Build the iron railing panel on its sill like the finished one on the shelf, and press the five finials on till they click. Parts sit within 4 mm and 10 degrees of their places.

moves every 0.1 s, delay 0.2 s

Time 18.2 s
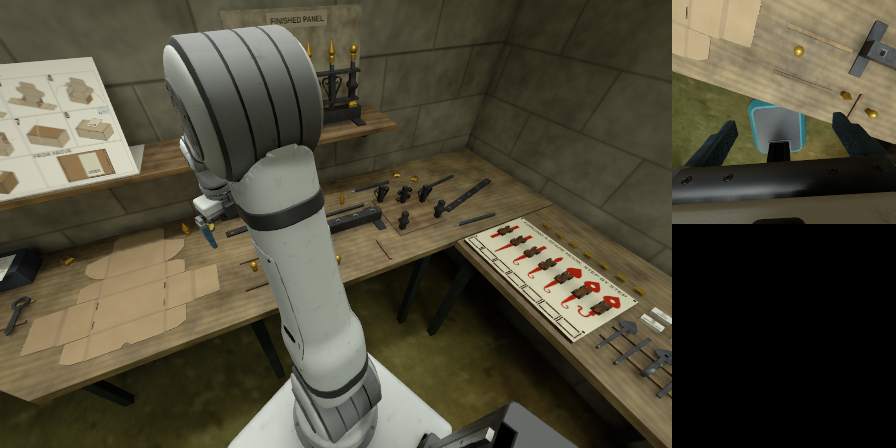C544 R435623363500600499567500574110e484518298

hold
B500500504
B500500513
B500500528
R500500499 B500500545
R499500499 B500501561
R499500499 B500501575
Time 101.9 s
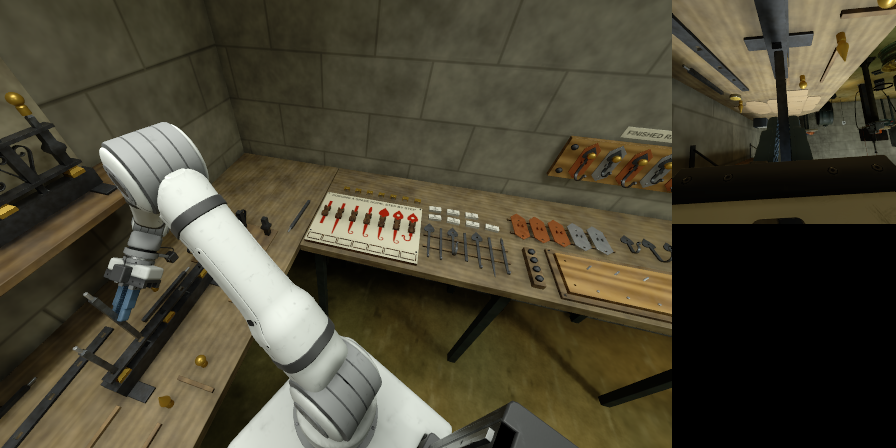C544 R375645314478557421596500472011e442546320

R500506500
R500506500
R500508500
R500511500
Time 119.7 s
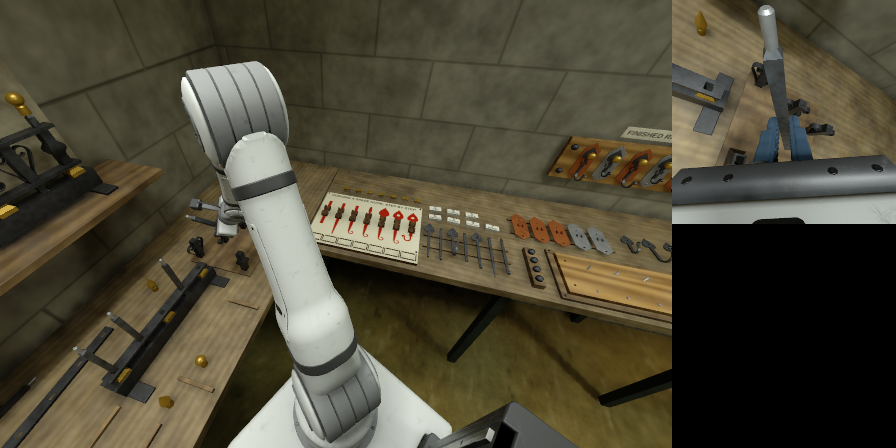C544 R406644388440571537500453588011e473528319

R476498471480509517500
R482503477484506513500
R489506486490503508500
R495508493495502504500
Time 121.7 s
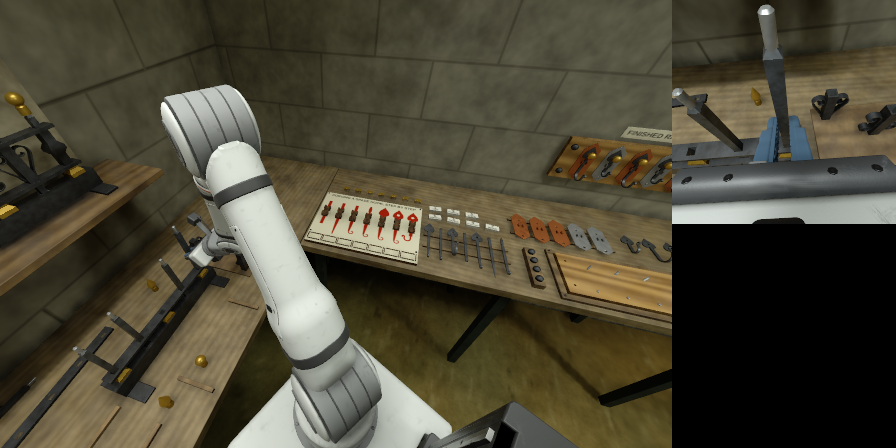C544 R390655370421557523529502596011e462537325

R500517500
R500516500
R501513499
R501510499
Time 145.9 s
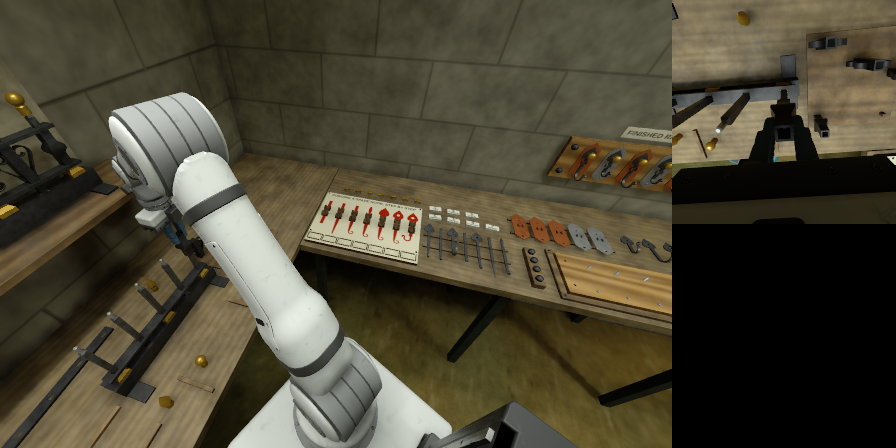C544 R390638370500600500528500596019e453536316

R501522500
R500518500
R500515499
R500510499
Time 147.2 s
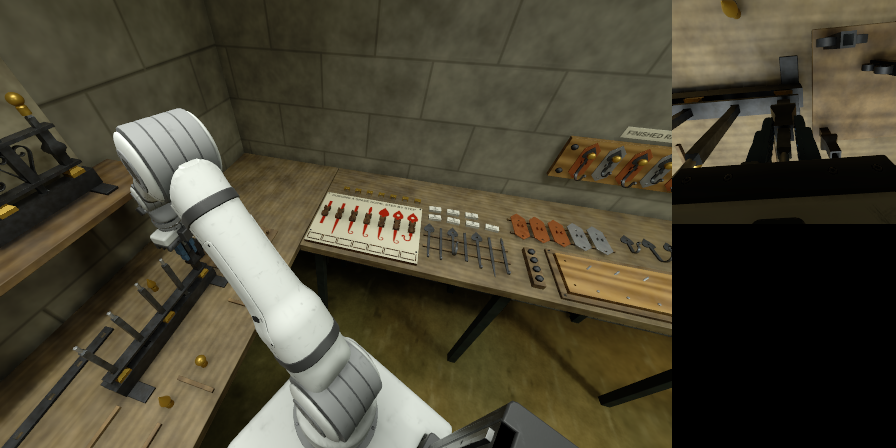C544 R390655370500600500528500596027e448542321

R500494500
R500487499
R500476499
R501465500
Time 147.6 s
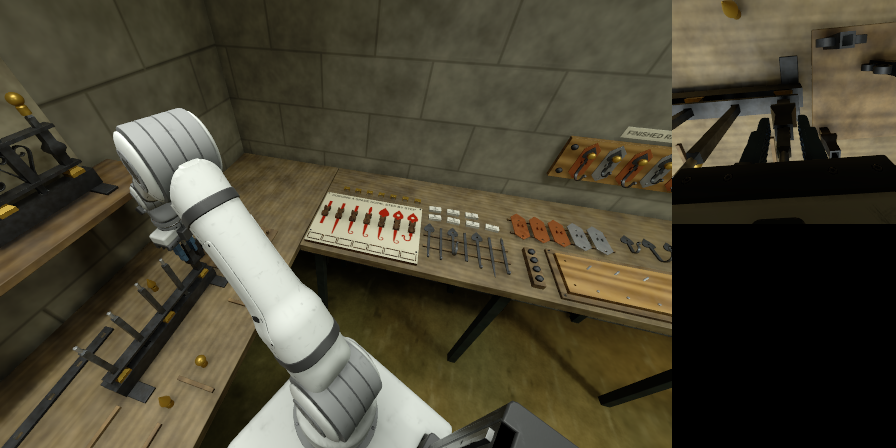C544 R390654370500600500528500596031e449542320

R501459500
R501460502500502500512
R502468510499509500500
R504478521498517500500
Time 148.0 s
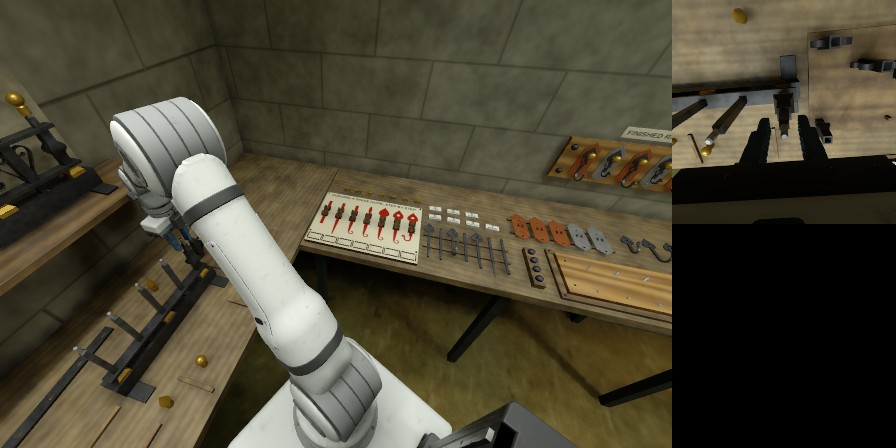C544 R390641370500600500528500596031e453537317

R507491534498525500500
R509502543498531499500
R511512548498534498500
R512518550499535498500
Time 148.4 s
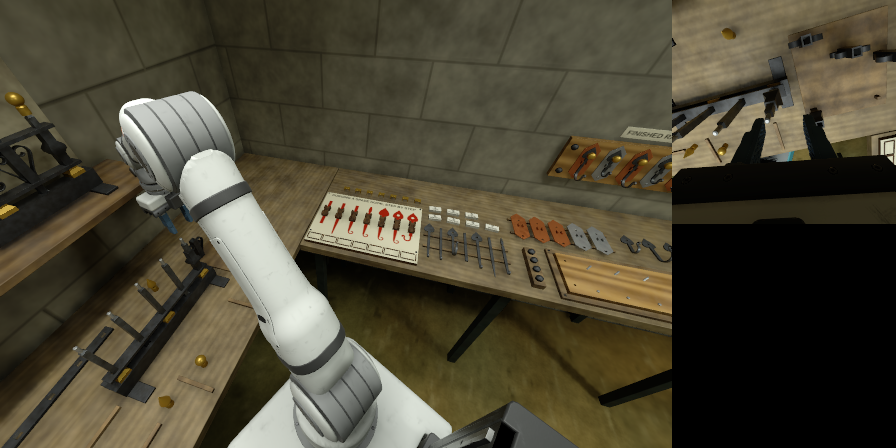C544 R392631378499600498549502587043e455537320

R513523552500535498500
R514525552501535498500
R515528552501536499500
R515529552502535499500
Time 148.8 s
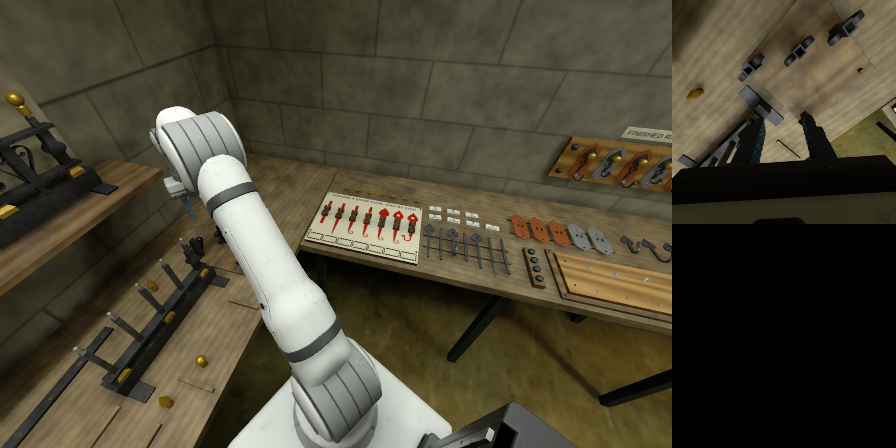C544 R397638400501600496586501551043e453549334

R514530550503534500500
R513530547503532500500
R511528537503525501500
R508526526503517501500
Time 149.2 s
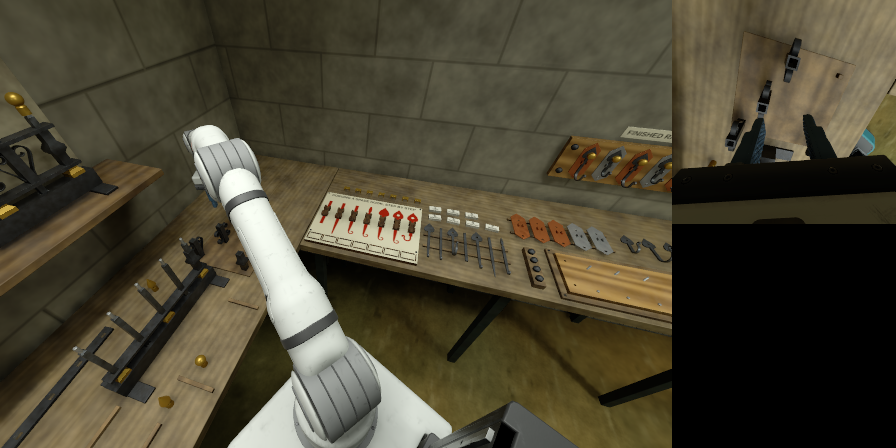C544 R403651422501600497600499501043e452567349

R503520513502509500500
R501514504501503500500
R500507500
hold
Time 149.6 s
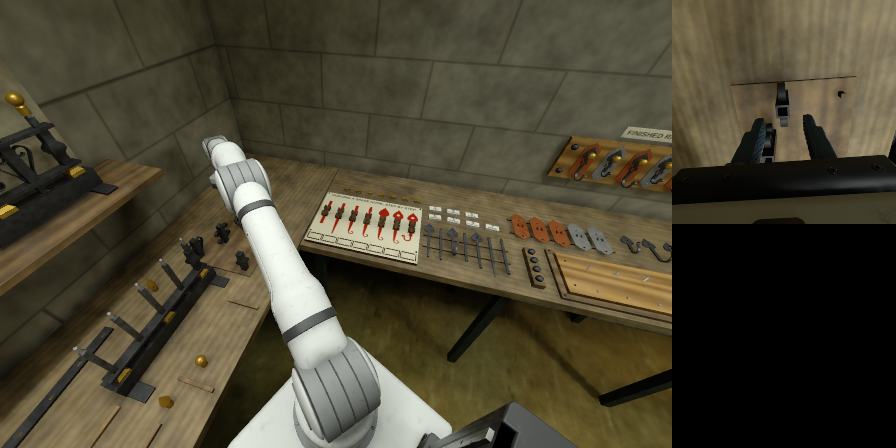C544 R406662434500600500596500473043e453581356

hold
hold
R499506500
R498513500500501500500
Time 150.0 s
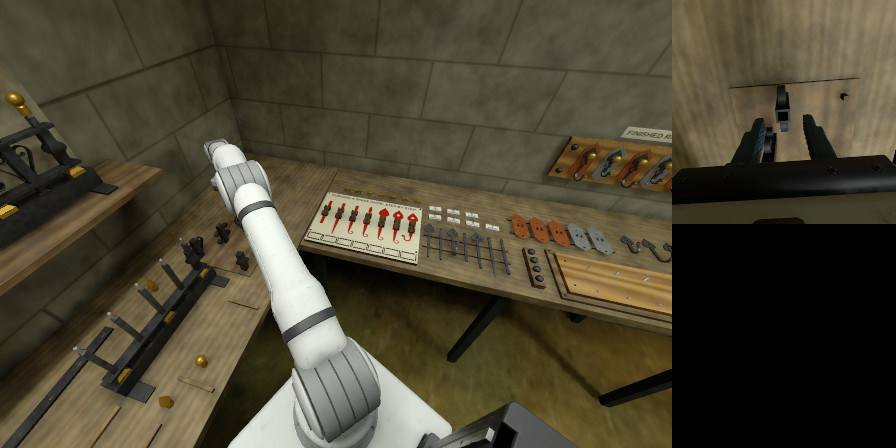C544 R406664434500600500596500473043e453581357

R498519500
R499521500500500500483
R501518500
R501513500
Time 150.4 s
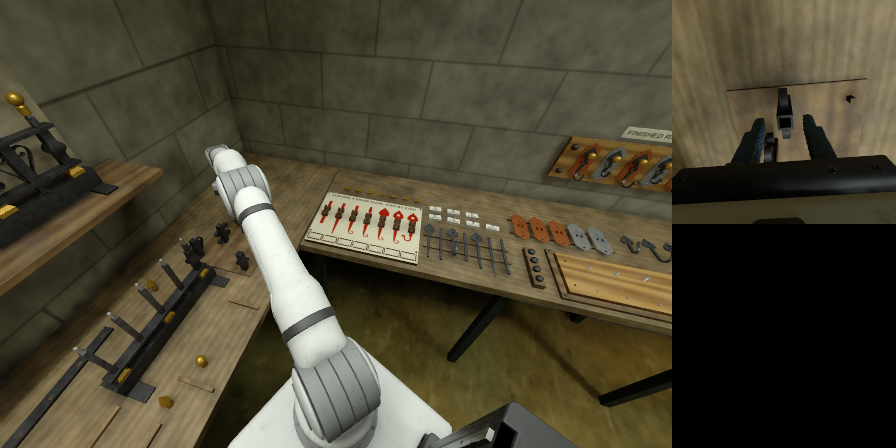C544 R406670434500600500596500472043e452584357

R500505500
hold
R500500500500500500474
hold
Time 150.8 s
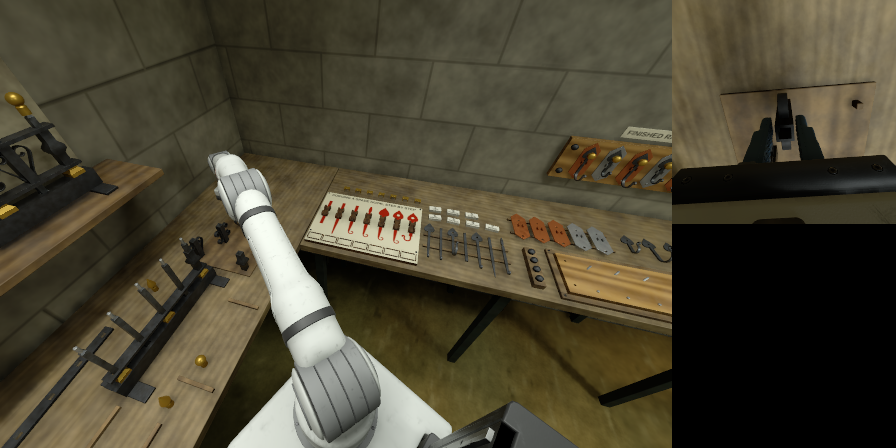C544 R406674434500600500596500472026e452587358

hold
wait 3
R500494500
R500487499
R501478497500499499500
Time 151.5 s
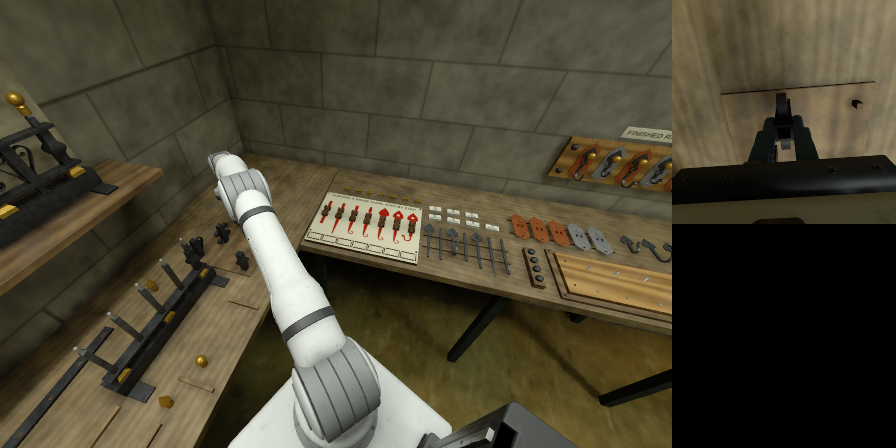C544 R406674434500600500596500472019e452587358

R503471494500499498500
R504465485499498496500
R504461476498497495500
R498456465498498496500
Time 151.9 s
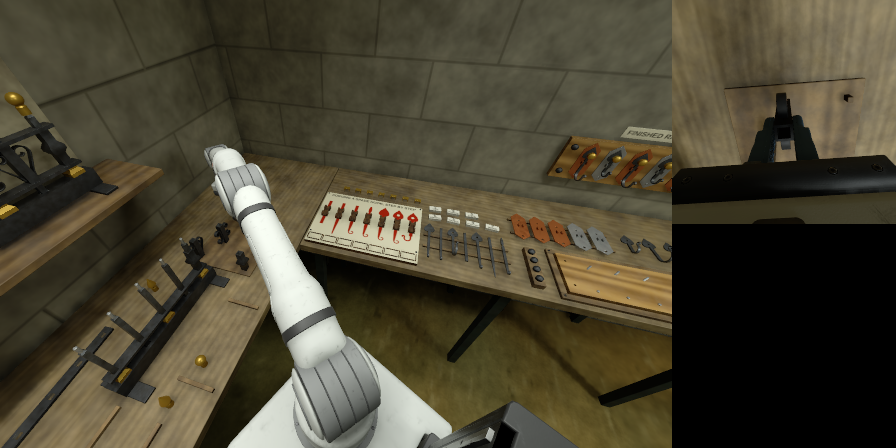C544 R406666433501600500596499473019e452582356

R493454458499500497500
R489454454499501498500
R486456453500502499500
R485457453
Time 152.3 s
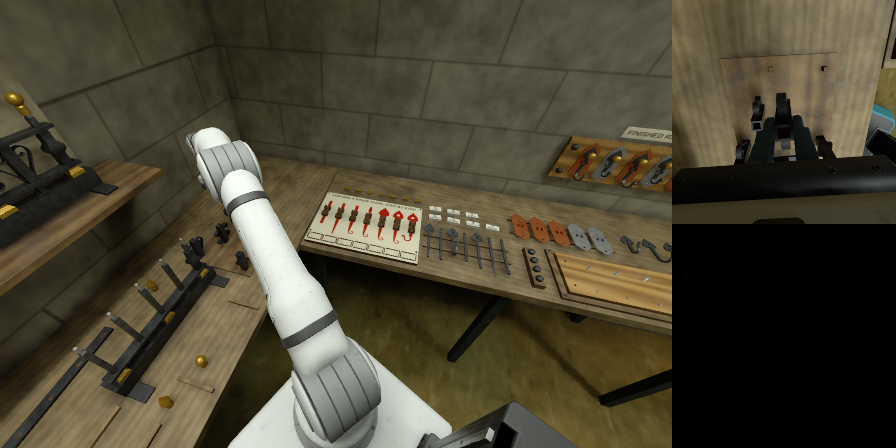C544 R406649419507600498597492476019e452564347

R485458452501502501500
R484459451501502502500
R484461450501501502500
R483465448501501502500
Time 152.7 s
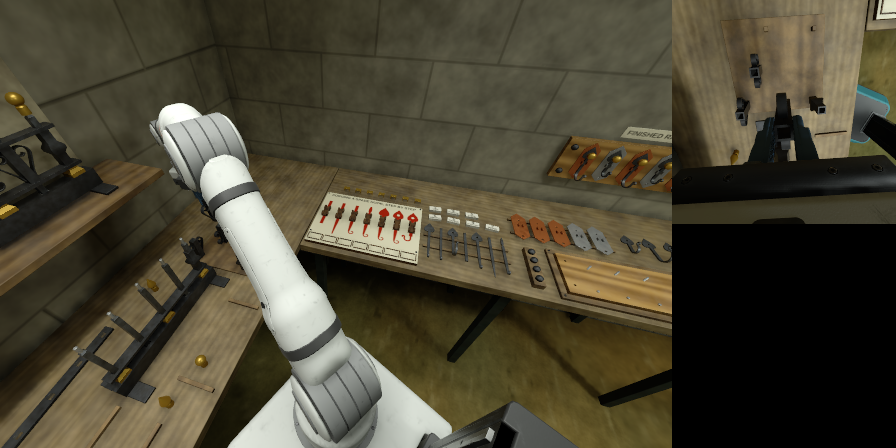C544 R401633402508600499596492474019e454546331

R482471446501501503500
R482479444500500503500
R483488445500499503500
R485498453499499503500
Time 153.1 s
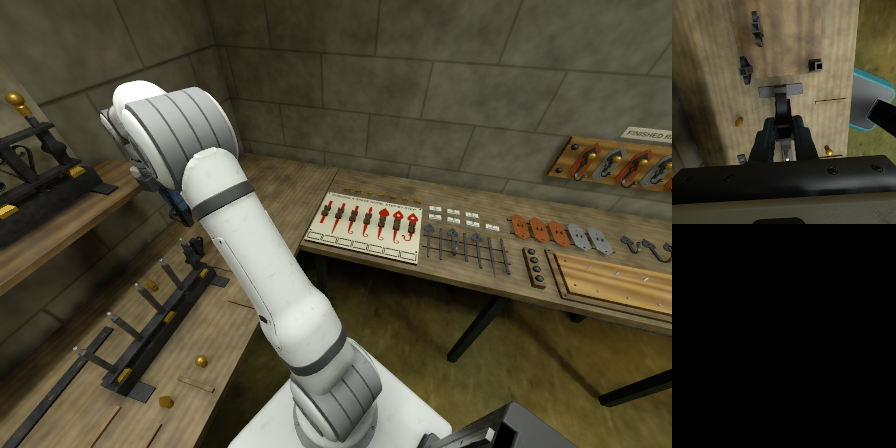C544 R393616377504600501596496471019e457533315

R489505464499500502500
R494509480
R497510491
hold
